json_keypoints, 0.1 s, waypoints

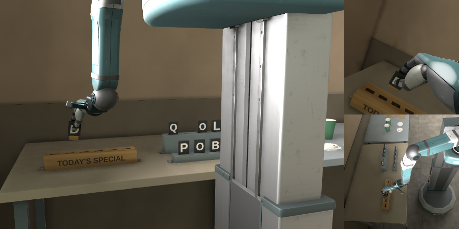R 277 -594 950, 36 -44 -82, -2 -88 47, 5, tips 15 35 124, 20 55 125, 4 55 125. Base. Camera 288 586 1153, -29 -95 -14, -96 30 0
{"arm": {"points": [233.5, -541.1, 1047.7, 277.5, -583.3, 943.6, 277.1, -605.6, 955.5], "thumb": [14.7, 34.7, 124.1], "index": [20.5, 55.1, 125.3], "middle": [3.8, 54.8, 125.2]}, "base": [0.0, 0.0, 0.000]}

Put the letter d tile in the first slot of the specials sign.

{"arm": {"points": [233.1, -541.5, 1048.0, 277.1, -586.1, 945.1, 276.8, -603.7, 954.5], "thumb": [16.3, 50.9, 118.6], "index": [20.3, 45.3, 121.7], "middle": [4.1, 50.3, 123.3]}, "base": [69.9, 0.0, 0.000]}
